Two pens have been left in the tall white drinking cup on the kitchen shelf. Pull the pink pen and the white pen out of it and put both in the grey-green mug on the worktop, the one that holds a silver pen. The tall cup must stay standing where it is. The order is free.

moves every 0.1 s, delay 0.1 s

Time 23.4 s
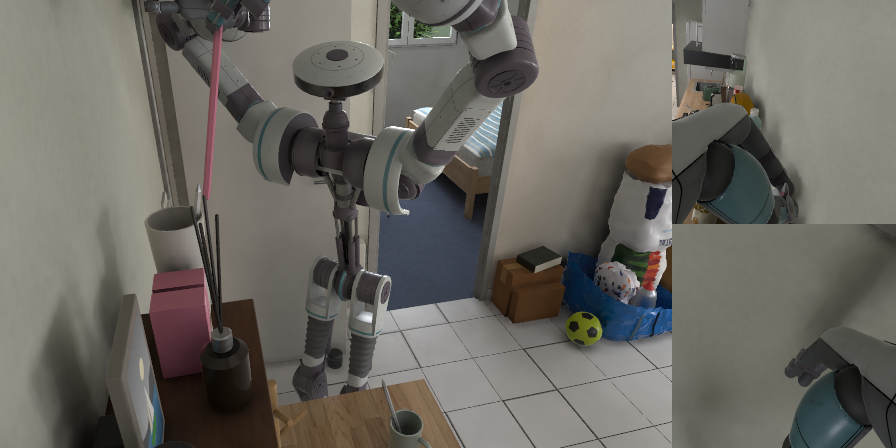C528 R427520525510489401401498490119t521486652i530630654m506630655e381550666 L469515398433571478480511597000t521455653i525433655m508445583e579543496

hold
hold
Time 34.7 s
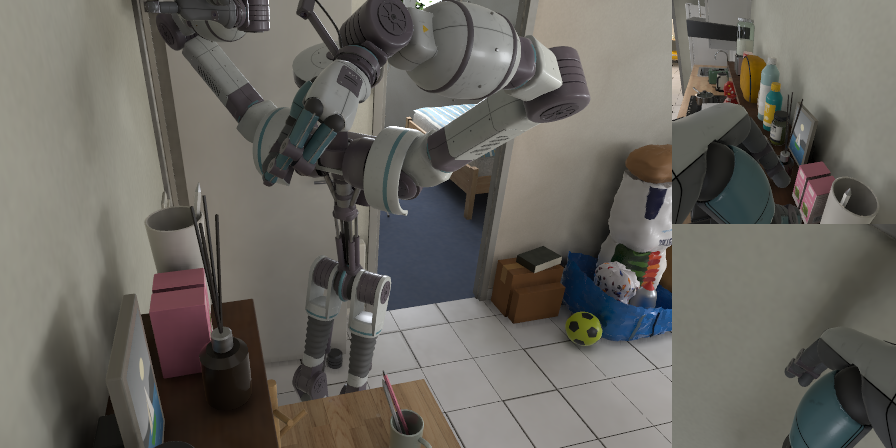C528 R427520525510490401400498490119t521486652i530630654m506630655e381550666 L478560402437576482481508598011t521464653i523420655m508445593e606556497

L489499497
hold
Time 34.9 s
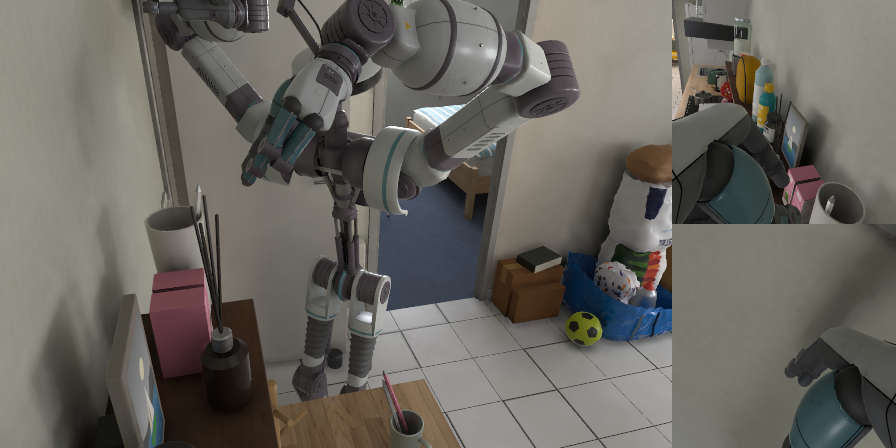C528 R426520525510490401400498490119t521486652i530630654m506630655e381550666 L474560401437576481481508598011t521464653i523420655m508445593e600553495

L502500501
hold
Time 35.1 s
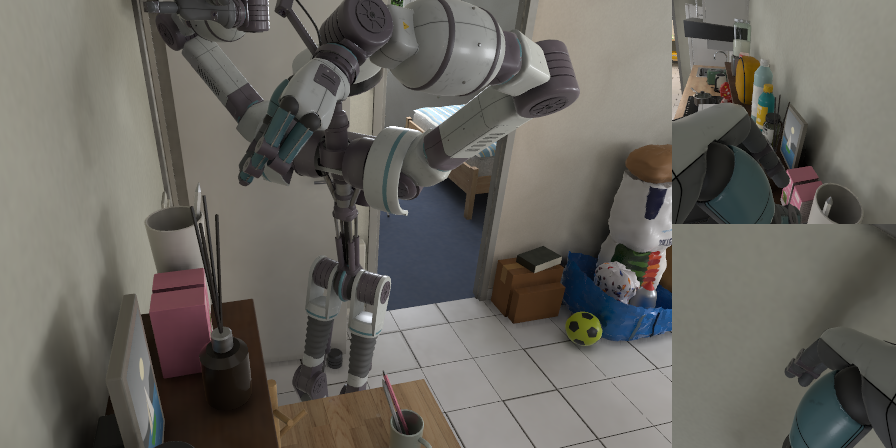C528 R427520525510489401401498490119t521486652i530630654m506630655e381550666 L473559401437575481481508598011t521464653i523420655m508445593e599553495

hold
hold
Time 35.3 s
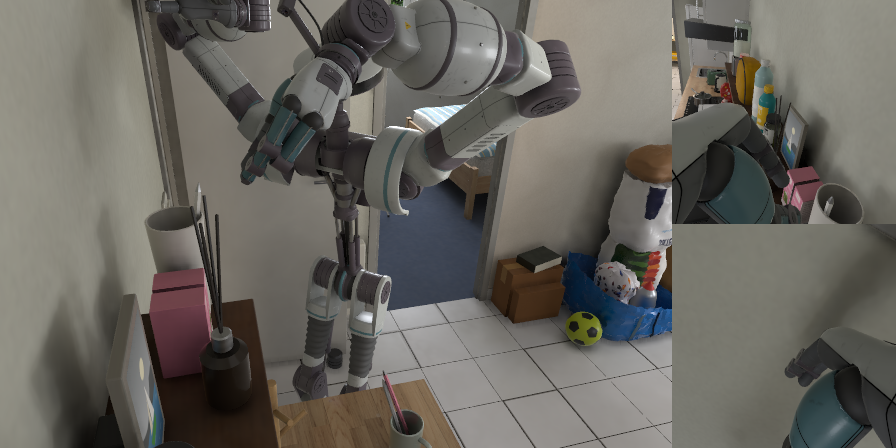C528 R427520525510489401401498490119t521486652i530630654m506630655e381550666 L474559401437575481481509598011t521464653i523420655m508445593e599553495

L499501499
L500501499
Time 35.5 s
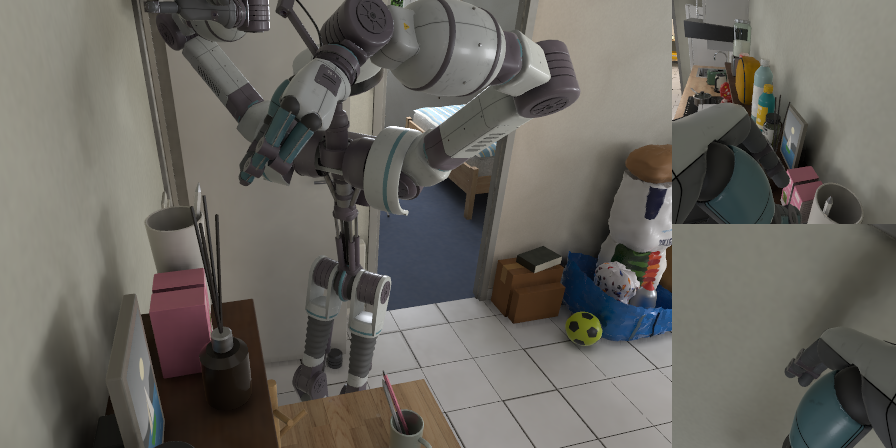C528 R427520525510490401401498490119t521486652i530630654m506630655e381550666 L473560401437575481481509598011t521464653i523420655m508445593e599553495

hold
hold
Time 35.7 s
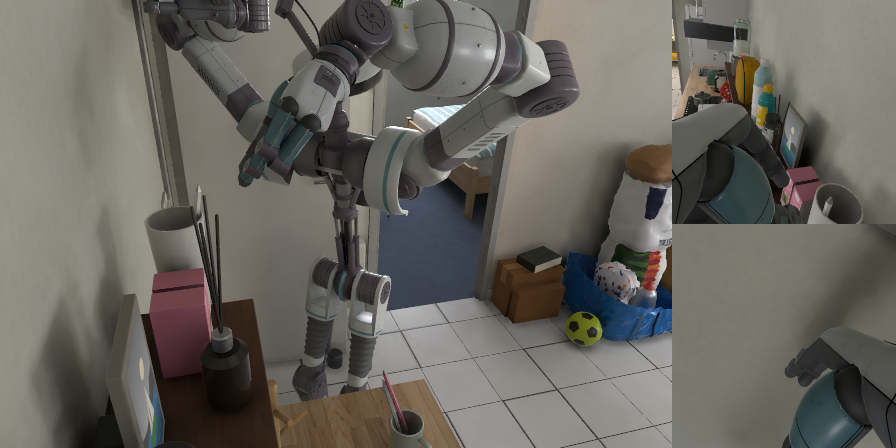C528 R427520525510490401401498490119t521486652i530630654m506630655e381550666 L473560400437575481481509598011t521464653i523420655m508445593e599553495

hold
hold
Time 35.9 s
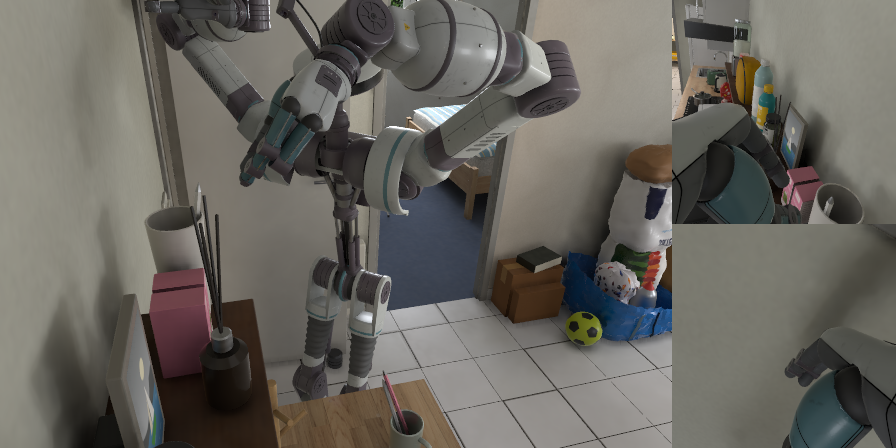C528 R427520525510489401401498490119t521486652i530630654m506630655e381550666 L474560401437575481481509598011t521464653i523420655m508445593e599553495

hold
L493503499499500499500
